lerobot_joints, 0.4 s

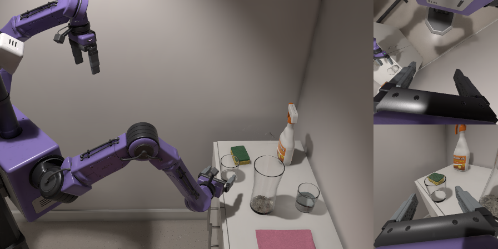R joints 129 29 -22 98 140 -72 42, 609 -440 101, 93 27 -26, 28 -96 0, 94. L joints 158 4 69 62 35 -147 117, 359 -9 521, 0 0 -100, 0 100 0, 94. Torso joints 697. Camera -193 -1047 1126, 56 56 -61, 70 -71 0
{"right_j1.pos": 128.7, "right_j2.pos": 28.9, "right_j3.pos": -21.7, "right_j4.pos": 98.3, "right_j5.pos": 140.0, "right_j6.pos": -72.0, "right_j7.pos": 42.4, "right_grip.pos": 100, "left_j1.pos": 157.9, "left_j2.pos": 4.1, "left_j3.pos": 69.1, "left_j4.pos": 61.5, "left_j5.pos": 35.0, "left_j6.pos": -146.6, "left_j7.pos": 116.9, "left_grip.pos": 100, "t1.pos": 697.3}

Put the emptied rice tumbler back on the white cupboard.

{"right_j1.pos": 135.1, "right_j2.pos": 28.8, "right_j3.pos": -25.9, "right_j4.pos": 103.0, "right_j5.pos": 137.2, "right_j6.pos": -72.7, "right_j7.pos": 43.6, "right_grip.pos": 100, "left_j1.pos": 157.8, "left_j2.pos": 4.1, "left_j3.pos": 69.1, "left_j4.pos": 61.5, "left_j5.pos": 35.0, "left_j6.pos": -146.6, "left_j7.pos": 116.9, "left_grip.pos": 100, "t1.pos": 697.3}
